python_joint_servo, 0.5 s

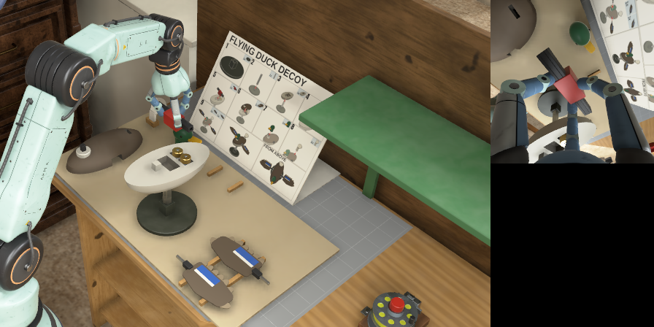R joints -18 17 82 -6 64 80, 520 147 180, 12 -1 -99, 49 -87 7, 41, tips 0 -35 146, 14 8 145, -29 17 146. Torso joints 151. Base. Camera -365 -949 1268, 54 52 -66, 72 -69 6
arm.servo_j([-0.306, 0.296, 1.427, -0.113, 1.114, 1.390])
arm.gripper.move(0.041)
arm.move_thumb(0.000, -0.035, 0.146)
arm.move_index(0.014, 0.008, 0.145)
arm.move_middle(-0.029, 0.017, 0.146)
torso.move(0.151)
base.move(0.000, 0.000, 0.000)

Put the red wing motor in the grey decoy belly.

arm.servo_j([-0.229, 0.133, 1.462, -0.082, 1.293, 1.307])
arm.gripper.move(0.026)
arm.move_thumb(0.000, -0.010, 0.135)
arm.move_index(-0.014, -0.008, 0.124)
arm.move_middle(0.003, -0.002, 0.128)
